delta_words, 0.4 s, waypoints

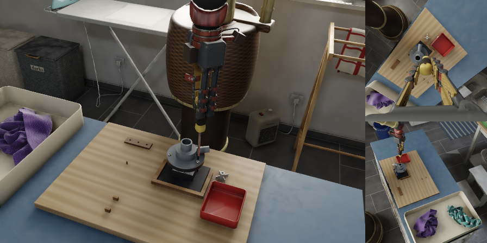R 65 466 712, 1 100 1, 42 0 -91, 31. Camera 759, 2 59 81, 100 -4 0

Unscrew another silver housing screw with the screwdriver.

R up 1 away 3 cw 54 close 31
